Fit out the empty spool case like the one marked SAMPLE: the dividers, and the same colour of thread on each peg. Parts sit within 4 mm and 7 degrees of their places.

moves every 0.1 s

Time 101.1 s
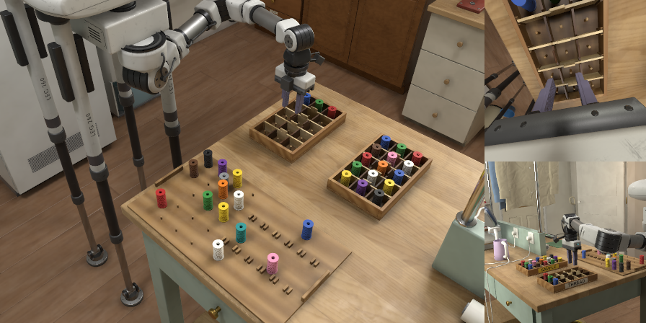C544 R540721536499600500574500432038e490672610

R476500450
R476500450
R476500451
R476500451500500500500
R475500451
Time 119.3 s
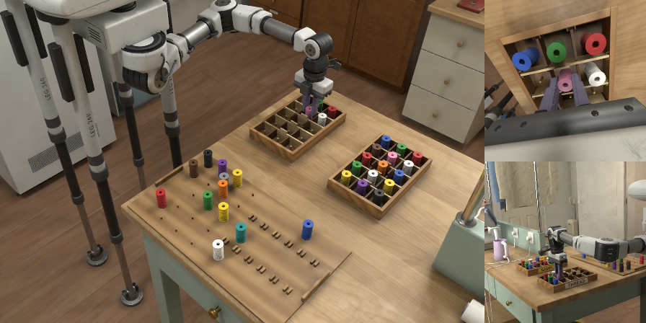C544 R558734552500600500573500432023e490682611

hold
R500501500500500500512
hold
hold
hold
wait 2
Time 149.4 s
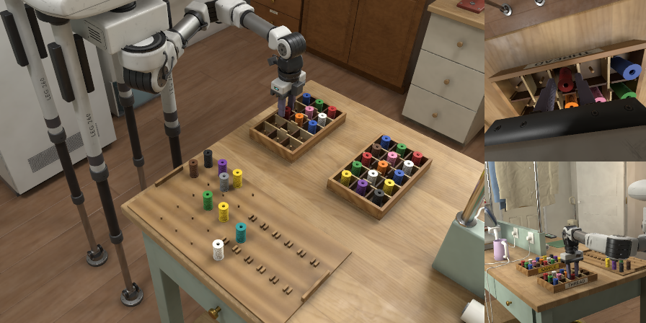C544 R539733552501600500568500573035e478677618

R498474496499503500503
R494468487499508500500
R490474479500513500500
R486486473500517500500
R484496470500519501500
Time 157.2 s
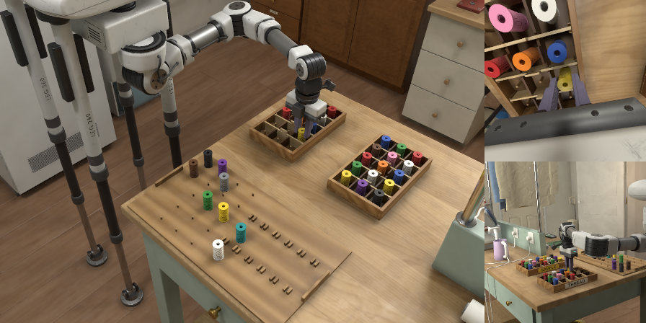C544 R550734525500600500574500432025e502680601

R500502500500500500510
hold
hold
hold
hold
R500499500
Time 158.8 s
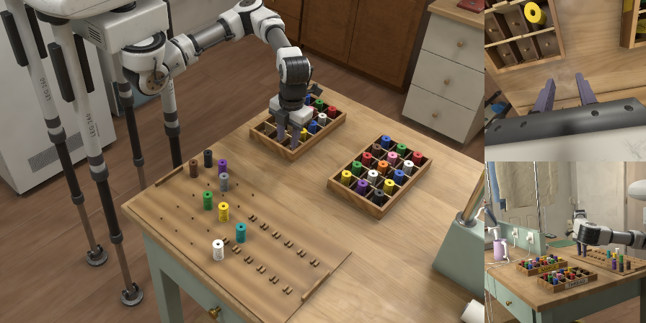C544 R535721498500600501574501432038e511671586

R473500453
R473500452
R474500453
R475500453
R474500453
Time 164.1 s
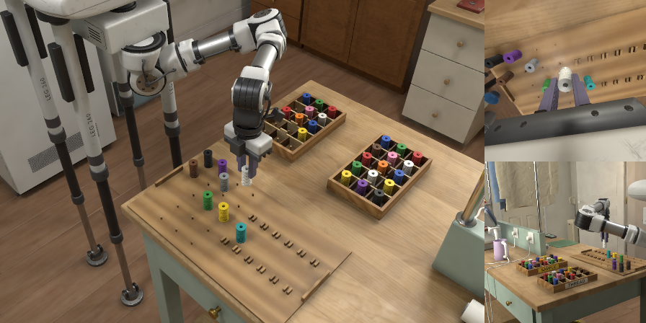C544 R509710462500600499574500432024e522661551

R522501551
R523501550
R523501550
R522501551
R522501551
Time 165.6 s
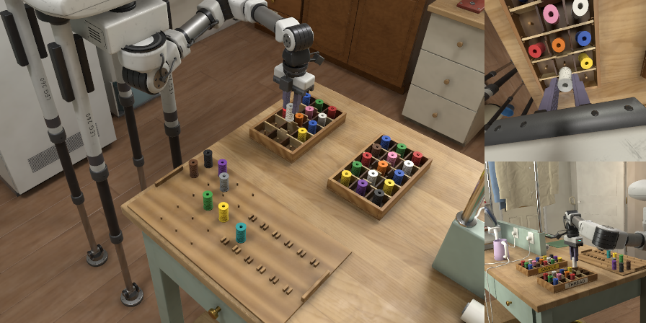C544 R540719533500600500574500432024e492671608

hold
hold
hold
R500509500
R500518501
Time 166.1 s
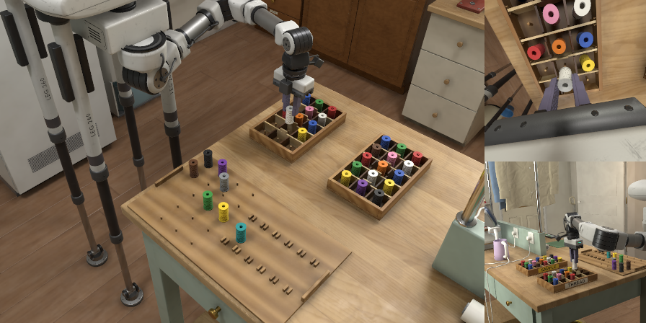C544 R540721534500600500574500432024e492672608

R500520501
R500518501
R500516501500501500500
R500515500
R500514500
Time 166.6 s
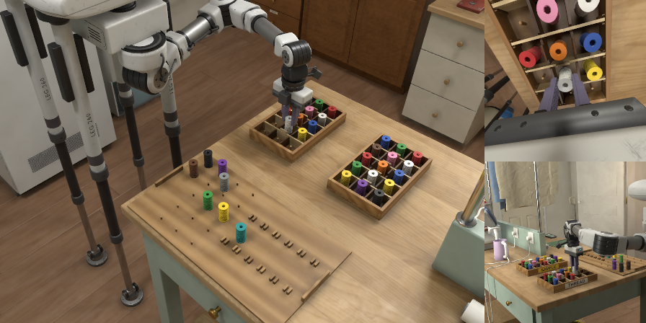C544 R540731534500600500573500432024e492676609

R500514500
R500509500
hold
hold
R500500500500500500511
hold
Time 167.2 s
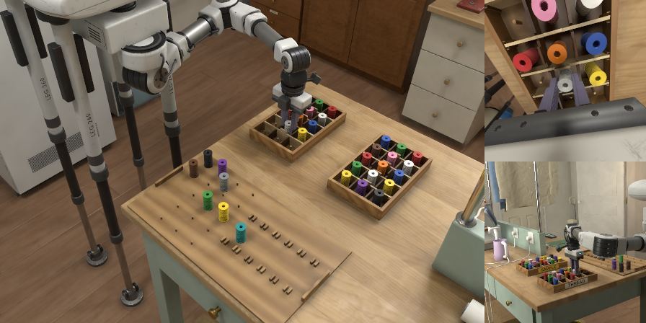C544 R540734534500600500573500432024e492678610

hold
hold
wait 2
R500495500
R500484500
R496474495500500500503
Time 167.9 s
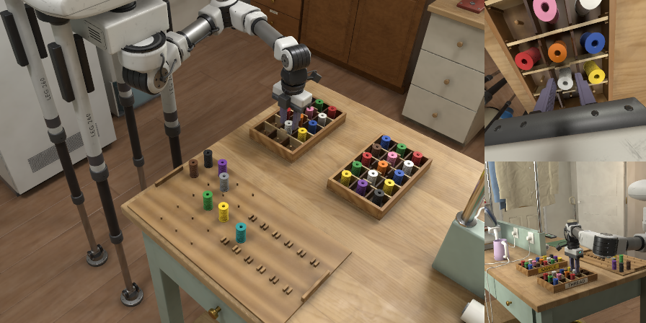C544 R540732534500600500573500432035e492677610

R489467485
R480472472
R471486462
R466497456
R465500454
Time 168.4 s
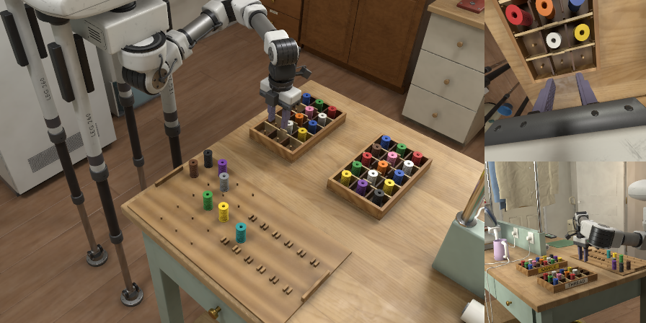C544 R529721519500600500573500432038e497669603

R465500454
R465500454
R464500454499499500500
R464500454
R465500455
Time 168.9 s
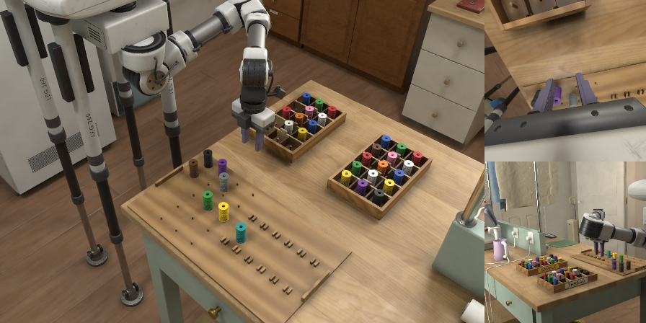C544 R510721494500600500574500432038e510663585

R465500455500500501500
R465500454e522496447
R465500454e522505443
R465501455e517502442
R466502456e510496442
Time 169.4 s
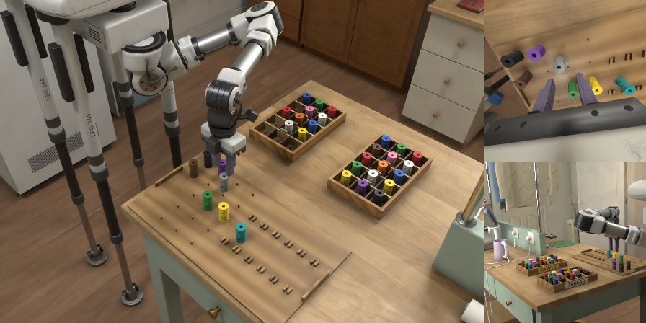C544 R491721470499600500574501432038e521660555

R472507464
R483515478
R493516491
hold
R500502500
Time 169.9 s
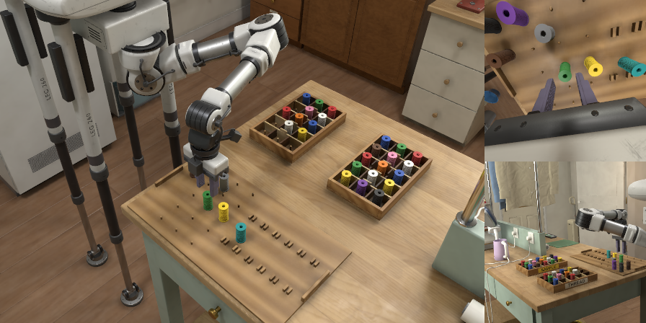C544 R483727460499600500574500432038e522661541

hold
hold
R500507500
R500515501
R500518501
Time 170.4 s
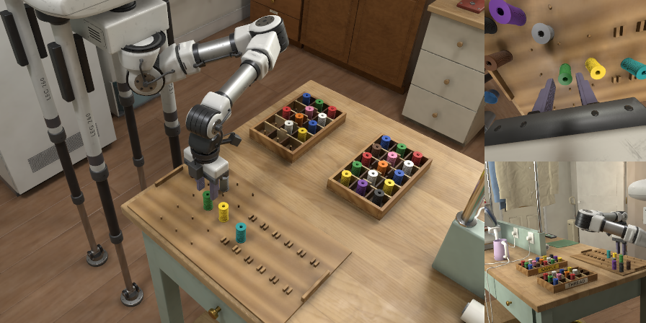C544 R483731460499600500574500432038e523662540

R501517501
R501510500
R500504500
hold
R500500500500500499462
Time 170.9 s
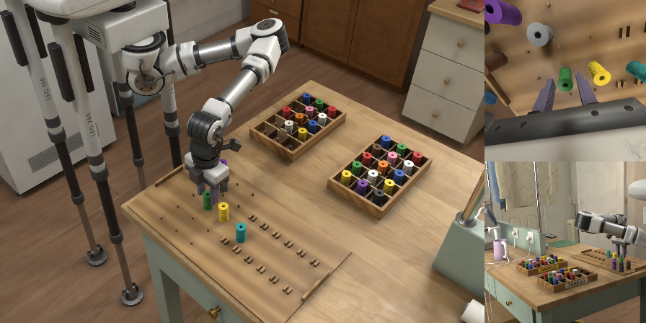C544 R483734460499600500574500432038e523664540

hold
R500500500500500500500
hold
hold
hold
R500498500
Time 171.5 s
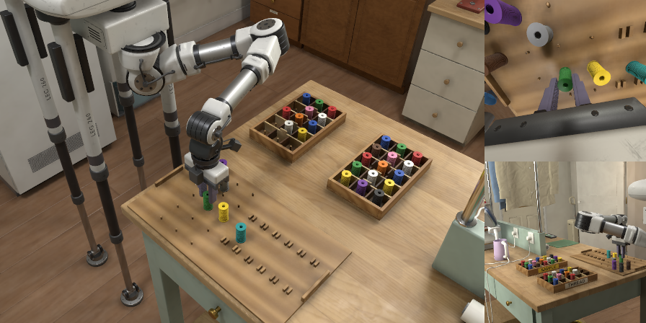C544 R483734460500600500574500432025e523664540

R500490500
R500480500
R500467500
R500458501e498494505
R504456508e500502511
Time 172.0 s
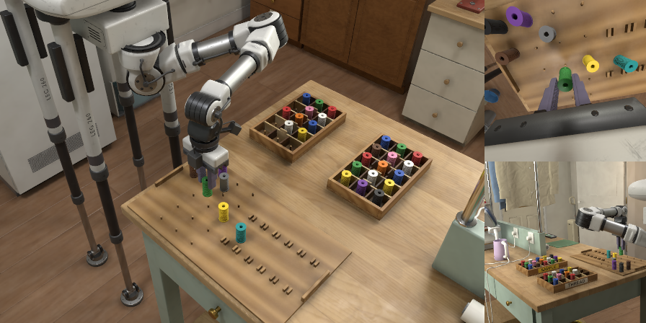C544 R483719461500600499574500432025e522660542

R510460517e499501521
R518474530
R524488541
R527498546e489506558
R527501547e485507558
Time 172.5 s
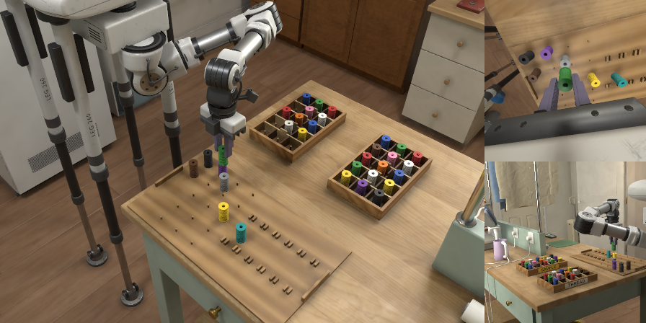C544 R494710479500600499574499432025e519662563

R527501547e483512555
R527501547e482518552
R527502546e478515549
R528502547e471506548
R528501547e463493546
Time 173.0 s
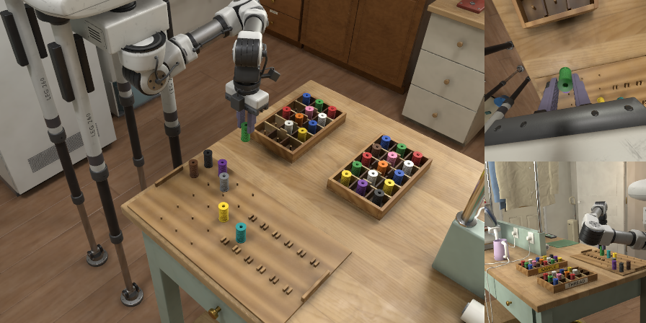C544 R509710504500600499574500432025e508669590

R527501547e464496540
R527501546e467504536
R528501546e465497531
R528501547e467497526
R527502546e473506522
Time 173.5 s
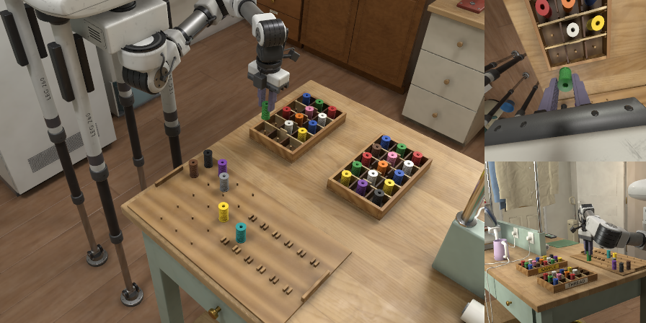C544 R523711529500600500574500432025e489668609

R525509542e475504518
R522516537e477498514
R513520524e485501509
R505520511e494507505
R502513502e499505502
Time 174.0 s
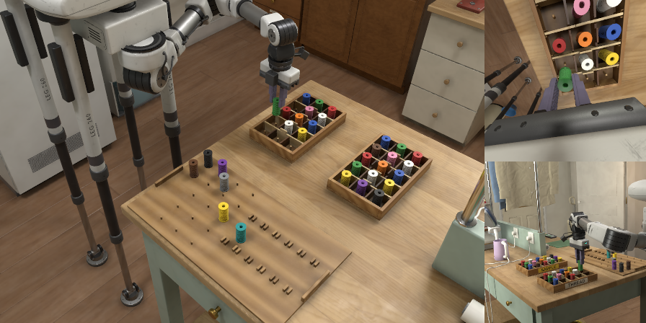C544 R531720542500600500574500432025e480670616

R501505500
hold
hold
R500508500
R500517501500501500500
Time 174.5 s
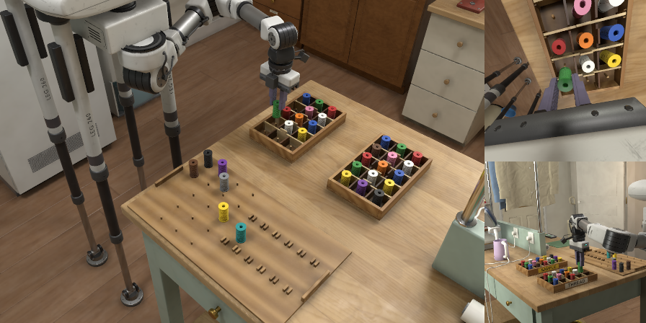C544 R531722542500600500574500432025e480671616

R500520501
R500519501
R500516501
R499514500
R500514500
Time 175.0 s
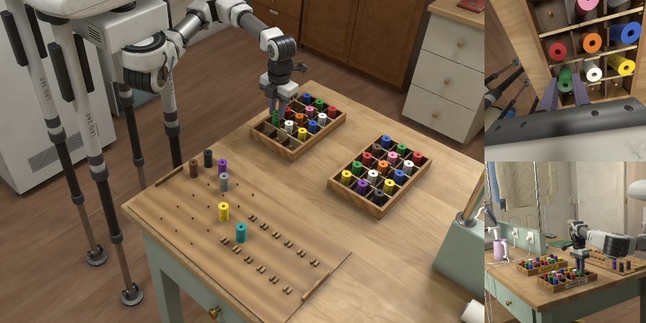C544 R531731543500600500573500432025e480676617

R500514500
R500509500
hold
hold
R500501500500500501510
hold
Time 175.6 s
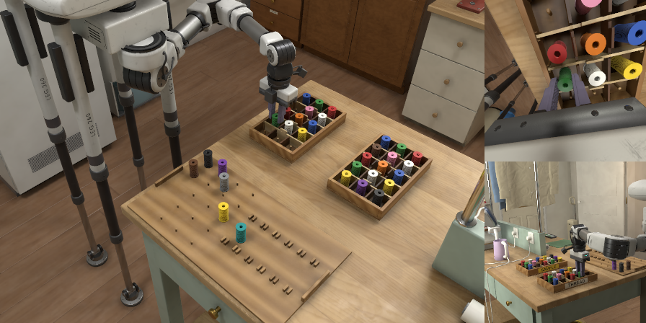C544 R531734543500600500573500432025e481678617

hold
hold
hold
hold
R500494500
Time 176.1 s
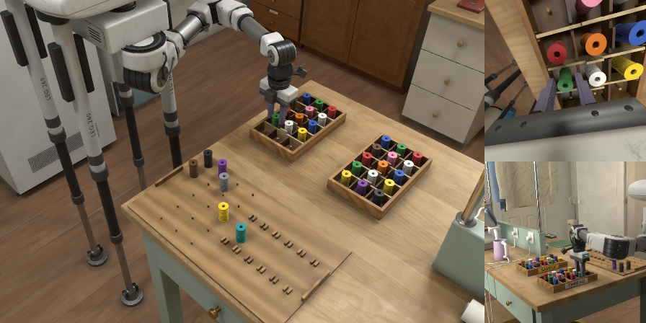C544 R531735543499600500573500432035e481678617

R500484500
R497474495500500500503
R491467487
R482472476
R473485465
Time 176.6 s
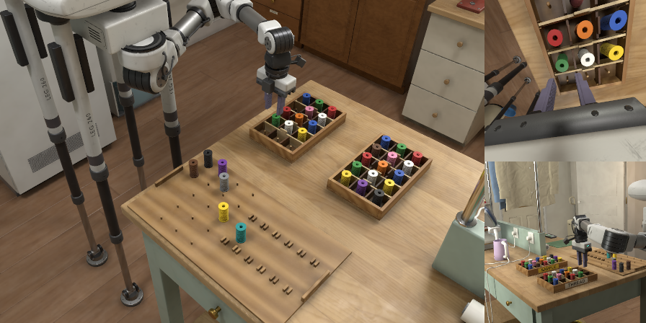C544 R527722537500600500573500432038e482671615

R468496457
R467500455
R466501455
R466500456499499500500
R466500455
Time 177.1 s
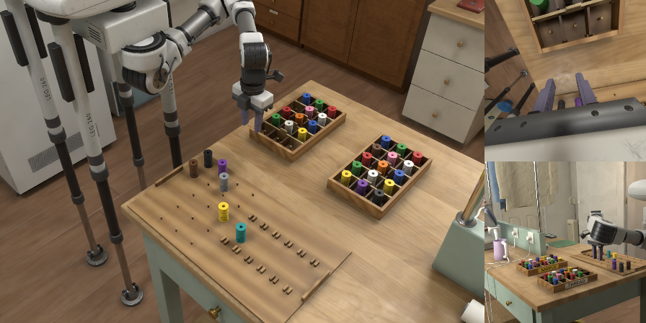C544 R510721514500600500573500432038e495664603

R467500455
R467501456e533492457
R467503457e535501453
R474508465e528503459
R485515480
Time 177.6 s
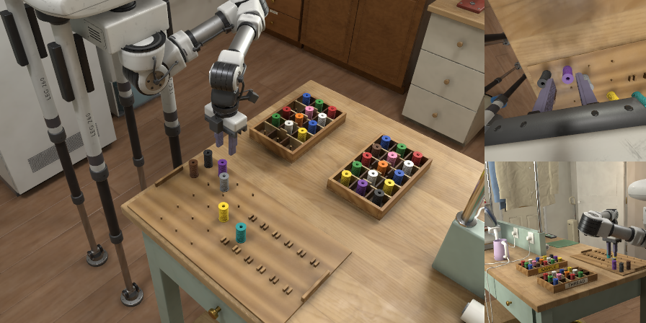C544 R493723492500600500574500432038e511660580

R494515492
R498508498
hold
hold
hold
R500508501
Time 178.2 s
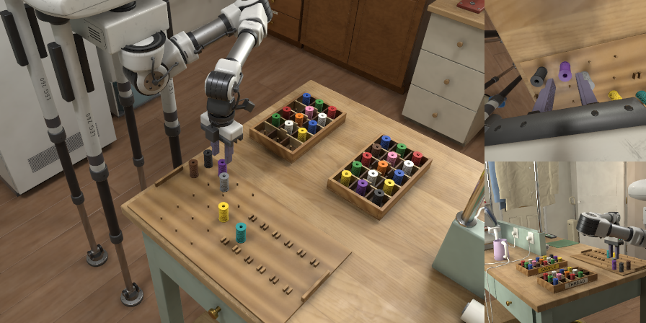C544 R491727490500600499574500432038e513661578

R501515501
R501518500
R500517500
R500511500
hold
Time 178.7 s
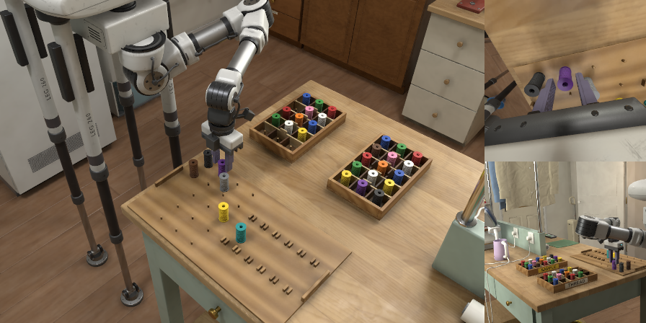C544 R491734490499600499574500432038e515664577

hold
R500500501501500500462
hold
R500500500500500500500
hold
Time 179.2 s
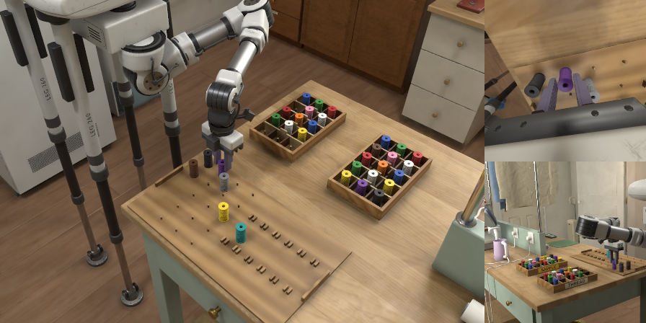C544 R491734490500600500574500432026e515664577

hold
hold
R500498500
R500490500
R500479500
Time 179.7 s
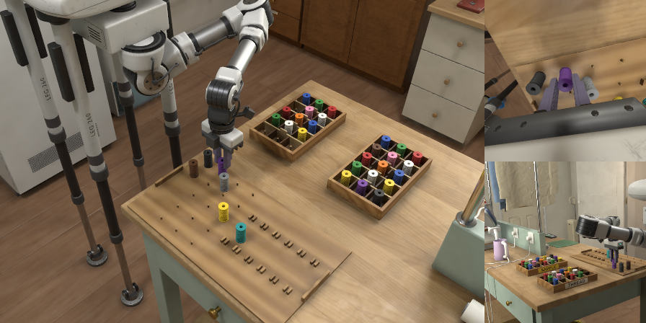C544 R491732490500600500574500432025e514664577

R500465499
R502456501
R509455507
R519461515
R530476525
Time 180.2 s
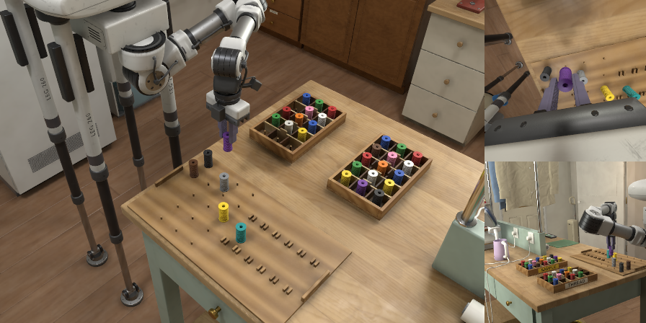C544 R497711495500600499574500432025e509658583

R539492533
R543500537
R543502537
R543503537
R543504536
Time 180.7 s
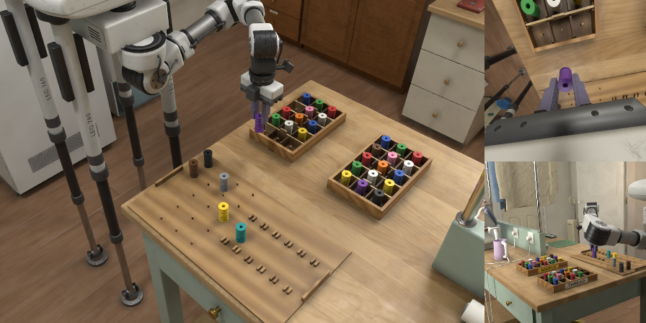C544 R519711514499600499574500432025e500667599

R540510534
R535516530
R523521519
R511522508
R503515502
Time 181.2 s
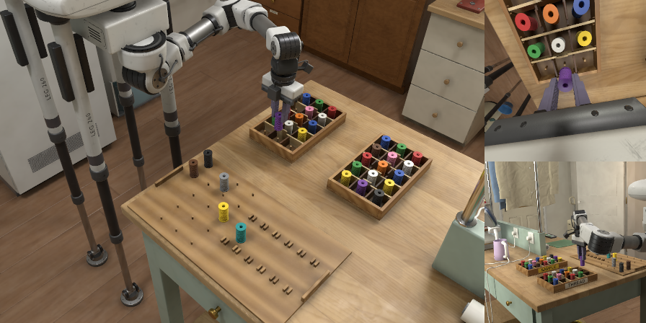C544 R532720524499600500574500432025e496675605

hold
hold
hold
hold
R500509500500501500500
R500518501
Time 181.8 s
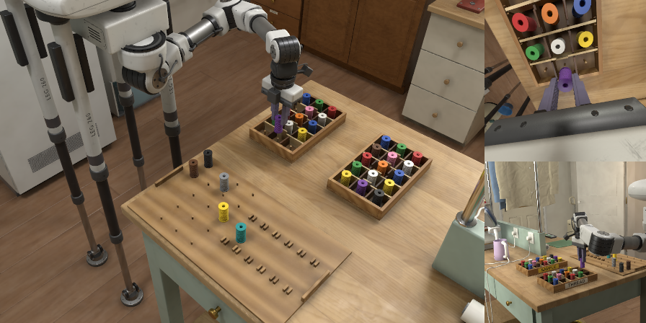C544 R532722524500600500573500432025e496677606

R500521502
R500518501
R499516500
R500514500
R500514501
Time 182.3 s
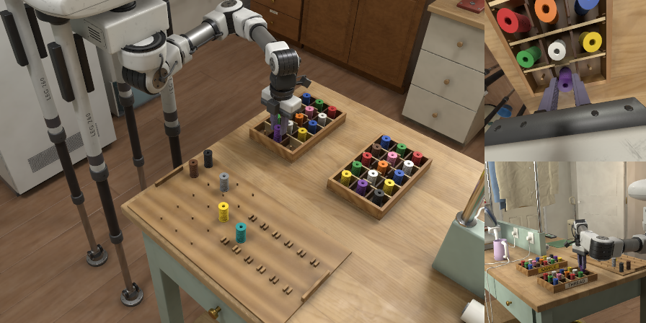C544 R532732525500600500573500432025e496682607

R500513500
R500509500
hold
hold
R500501500500500500510
hold
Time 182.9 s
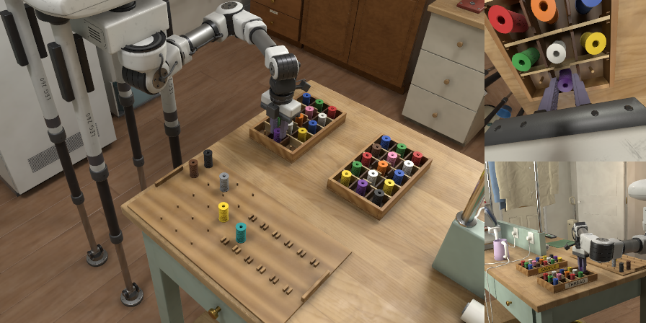C544 R532734525500600500573500432025e496683607

hold
R500500500
R500498500
R500490500
R500481498500500500503
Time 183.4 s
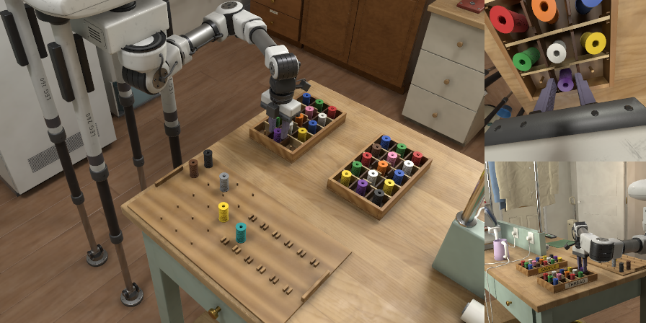C544 R532733525500600500573500432035e496683607

R496471492
R491467483
R485477470
R479491459
R476499453
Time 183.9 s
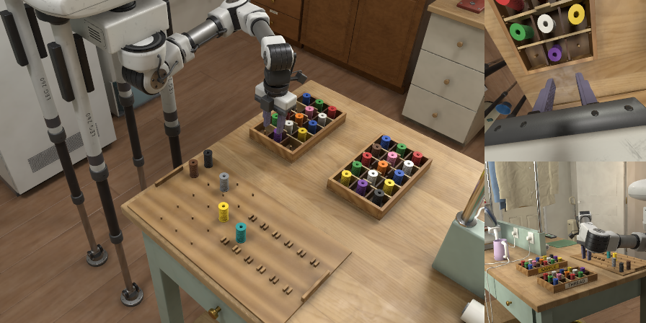C544 R526721513500600500573500432038e503674599

R476500452
R476500453
R476500453
R476500452
R476500453
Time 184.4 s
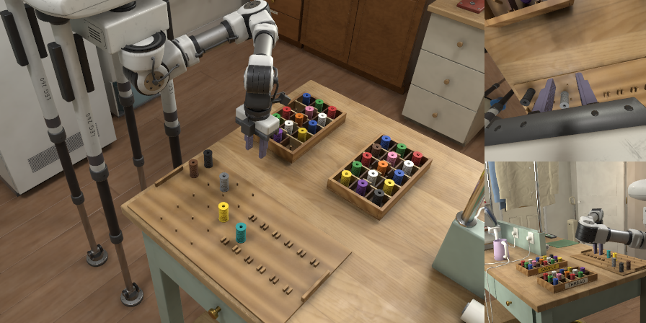C544 R513721488500600500573501432038e516669577

R476500453499499500500
R476500453
R476499453
R476500453
R477502454
